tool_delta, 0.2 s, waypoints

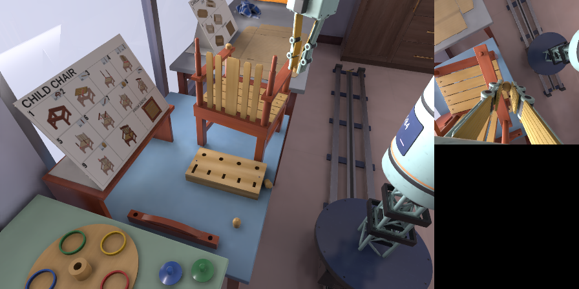R 270 428 829, -1 100 -2, 61 -1 -79, 23. Base. Camera 819, 0 70 72, 100 0 0

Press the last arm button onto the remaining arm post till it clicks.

R537460491501502500489 B500500500
